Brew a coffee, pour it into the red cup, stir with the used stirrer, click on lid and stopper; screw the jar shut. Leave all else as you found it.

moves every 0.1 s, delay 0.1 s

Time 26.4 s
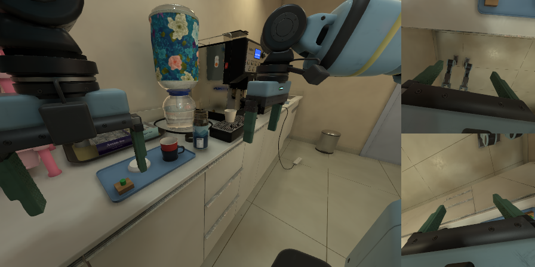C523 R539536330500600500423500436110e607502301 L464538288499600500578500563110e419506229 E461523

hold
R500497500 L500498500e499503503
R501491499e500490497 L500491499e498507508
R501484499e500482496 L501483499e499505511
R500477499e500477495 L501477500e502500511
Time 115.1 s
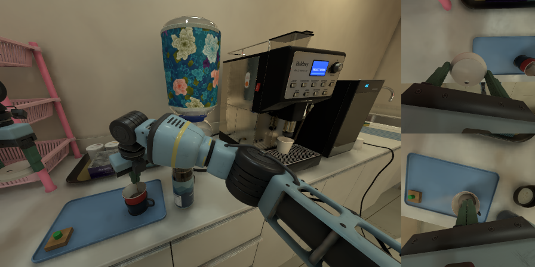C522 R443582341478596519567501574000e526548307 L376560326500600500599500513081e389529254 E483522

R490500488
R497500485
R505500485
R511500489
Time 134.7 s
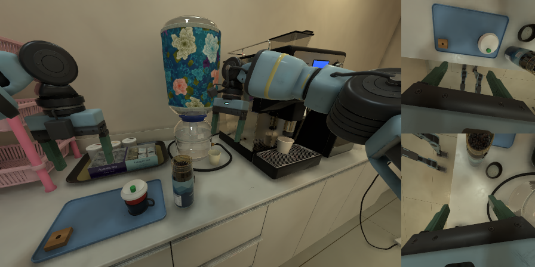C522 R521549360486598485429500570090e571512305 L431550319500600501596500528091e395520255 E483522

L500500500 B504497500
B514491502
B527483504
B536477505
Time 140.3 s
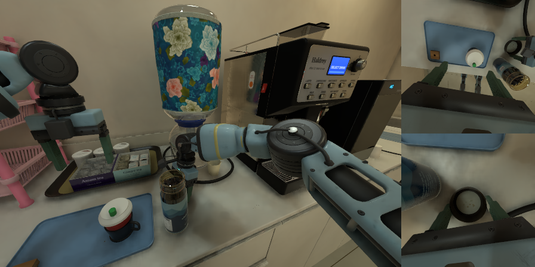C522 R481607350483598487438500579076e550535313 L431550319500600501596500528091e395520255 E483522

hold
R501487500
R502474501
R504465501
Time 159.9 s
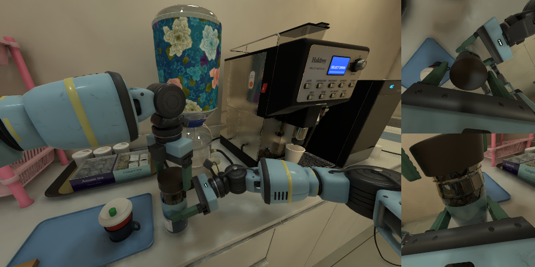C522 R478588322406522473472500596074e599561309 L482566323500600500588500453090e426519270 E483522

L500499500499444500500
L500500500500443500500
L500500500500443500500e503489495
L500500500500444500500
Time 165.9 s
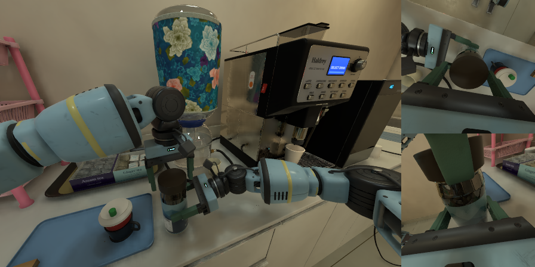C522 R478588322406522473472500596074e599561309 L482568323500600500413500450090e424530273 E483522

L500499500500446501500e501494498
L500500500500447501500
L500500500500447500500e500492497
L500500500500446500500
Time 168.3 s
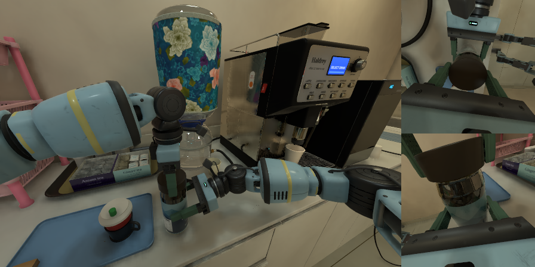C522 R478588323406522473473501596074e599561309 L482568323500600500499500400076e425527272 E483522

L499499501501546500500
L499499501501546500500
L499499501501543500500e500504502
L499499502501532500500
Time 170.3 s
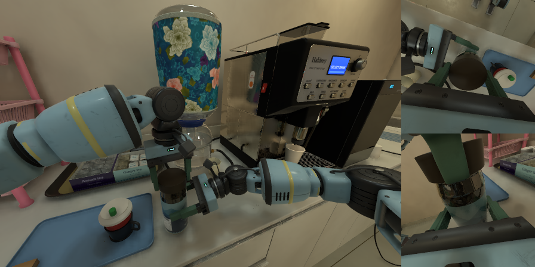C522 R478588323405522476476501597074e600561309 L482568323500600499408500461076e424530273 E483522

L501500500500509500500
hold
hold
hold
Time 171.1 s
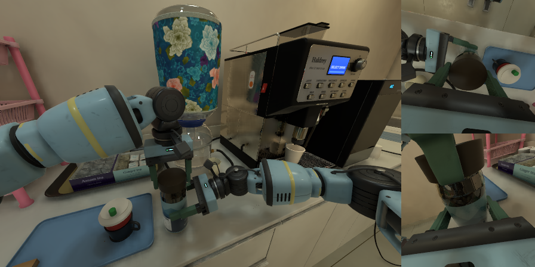C522 R478588323405522478478501598074e600561308 L482568323500600499404500471076e424531274 E483522

hold
hold
hold
hold
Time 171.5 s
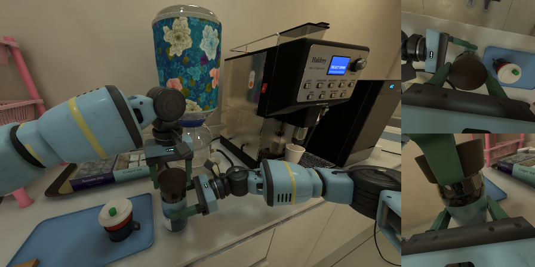C522 R478588323405522479479501598074e600560308 L482568323500600500404500471076e425531274 E483522

hold
hold
hold
hold
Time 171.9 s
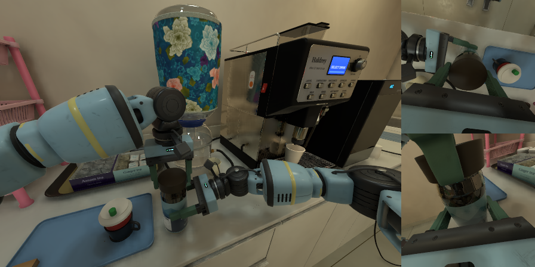C522 R478588323405522479479501598074e600560308 L482568323500600500404500471076e425531274 E483522

hold
hold
hold
hold
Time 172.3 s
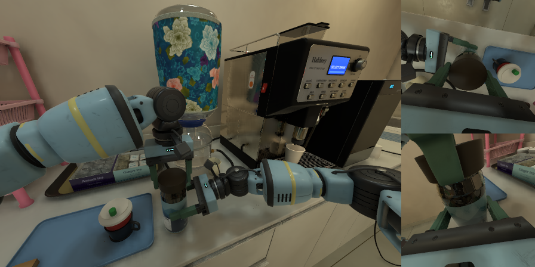C522 R478588323405522479479501598074e600560308 L482568323500600500404500471076e425531274 E483522

hold
hold
hold
hold
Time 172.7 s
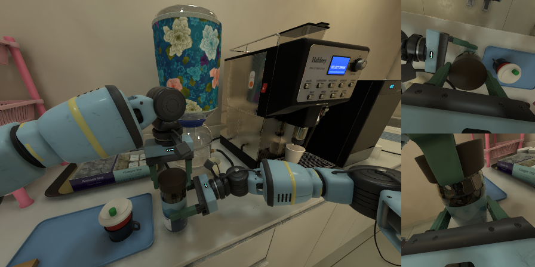C522 R478588323405522479479501598074e600560308 L482568323500600500404500471076e425531274 E483522

hold
hold
hold
hold
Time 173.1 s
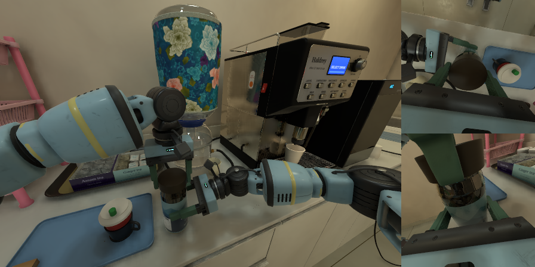C522 R478588323405522479479501598074e600560308 L482568323500600500404500471076e425531274 E483522

hold
hold
hold
hold
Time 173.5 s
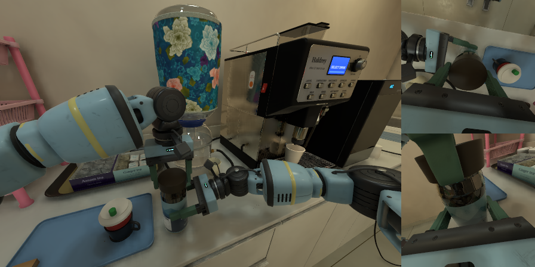C522 R478588323405522479479501598074e600560308 L482568323500600500404500471076e425531274 E483522

hold
hold
hold
hold
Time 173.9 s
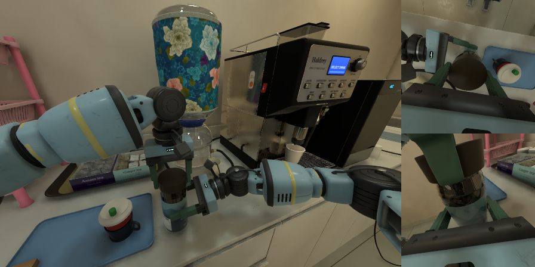C522 R478588323405522479479501598074e600560308 L482568323500600500404500471076e425531274 E483522

hold
hold
hold
hold
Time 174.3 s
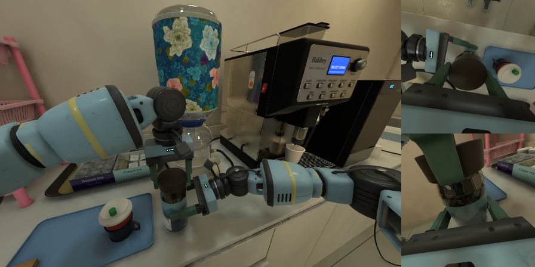C522 R478588323405522479479501598074e600560308 L482568323500600500404500471076e425531274 E483522

hold
hold
hold
hold
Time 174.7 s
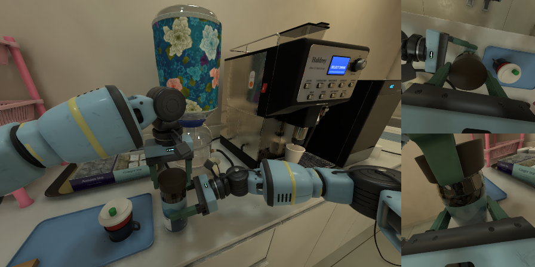C522 R478588323405522479479501598074e600560308 L482568323500600500404500471076e425531274 E483522

hold
hold
hold
hold
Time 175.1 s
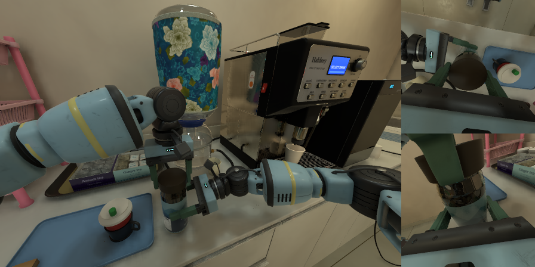C522 R478588323405522479479501598074e600560308 L482568323500600500404500471076e425531274 E483522

hold
hold
hold
hold
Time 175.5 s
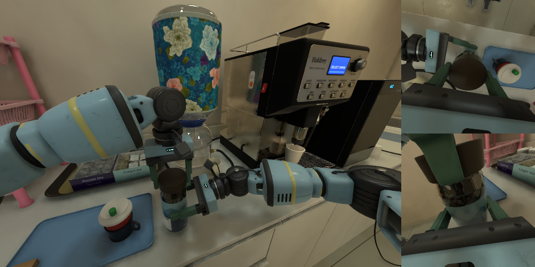C522 R478588323405522479479501598074e600560308 L482568323500600500404500471076e425531274 E483522

hold
hold
hold
hold
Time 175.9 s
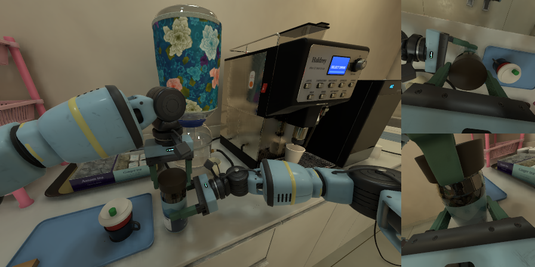C522 R478588323405522479479501598074e600560308 L482568323500600500404500471076e425531274 E483522

hold
hold
hold
hold
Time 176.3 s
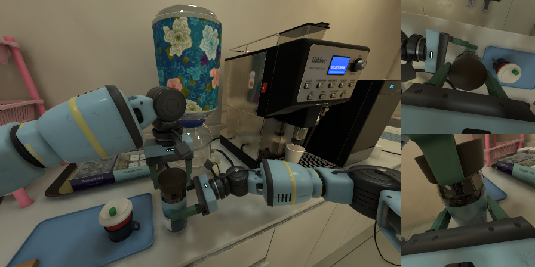C522 R478588323405522479479501598074e600560308 L482568323500600500404500471076e425531274 E483522

hold
hold
hold
hold
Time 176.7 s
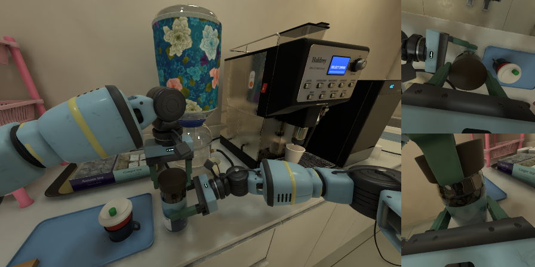C522 R478588323405522479479501598074e600560308 L482568323500600500404500471076e425531274 E483522

hold
hold
hold
hold
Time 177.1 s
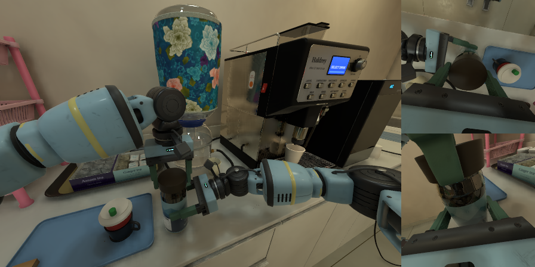C522 R478588323405522479479501598074e600560308 L482568323500600500404500471076e425531274 E483522

hold
hold
hold
hold
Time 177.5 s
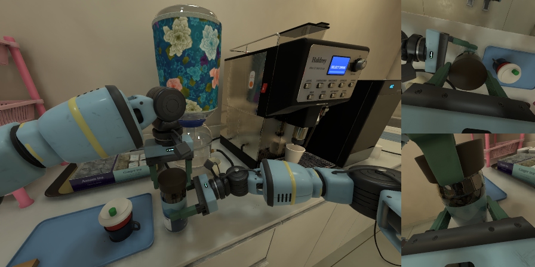C522 R478588323405522479479501598074e600560308 L482568323500600500404500471076e425531274 E483522

hold
hold
hold
hold
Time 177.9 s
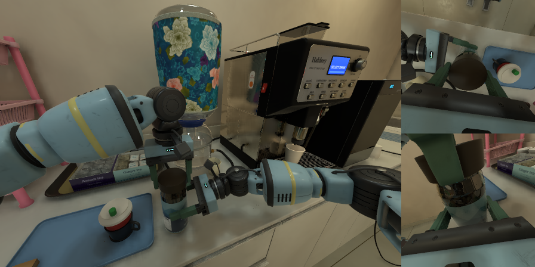C522 R478588323405522479479501598074e600560308 L482568323500600500404500471076e425531274 E483522

hold
hold
R501500498499495500525 L500500499500505499519
hold
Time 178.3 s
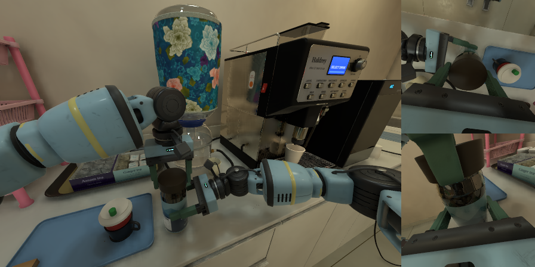C522 R478588323405522479478501598077e600560308 L482568323500600500404500472081e425531273 E483522

hold
hold
R501500500 L500498501
R511498503500500500500 L499488500
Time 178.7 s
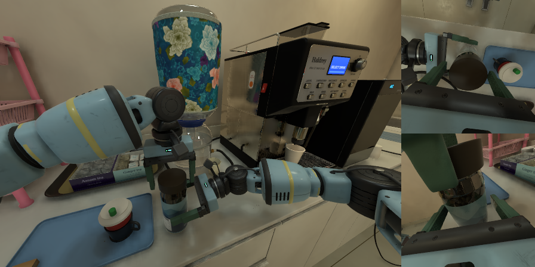C522 R478588323406521475475502597099e600561309 L482567323501600500403500475095e424531273 E483522

R524496506500501500500 L499477499
R535493509500503500500 L497473498500499500500e503480494
R540493510499504500500 L495475497501496500495e500476492
R538492508500504499500 L494480497502485499500e494481491
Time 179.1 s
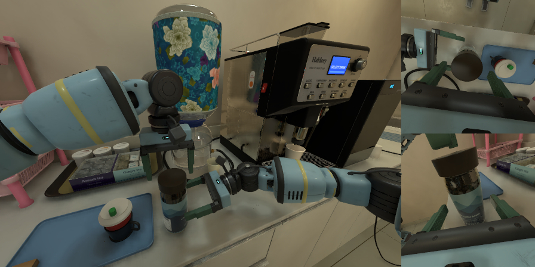C522 R489586326405521478478502598099e607560305 L481559322501600500403500474095e425526272 E483522

R532492507501503498483 L493485497504473498493e489485491
R527493506504503493500 L491487496506463498500
R526493506509504488464 L488486495507456497493
R528491506512505484500 L486485494507453497500
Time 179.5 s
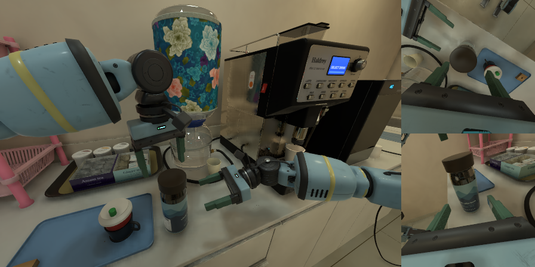C522 R503583329406529484483499599078e618555297 L477552320502600507423506436078e421519268 E483522

R531489506513506481479 L484486492507453497494e483483484
R531488506513506481500 L482487491507454497500e483481481
R530487505513506481500 L480488489507454497496e484482481
R533487505515506478500 L483490491506457494500e485487484
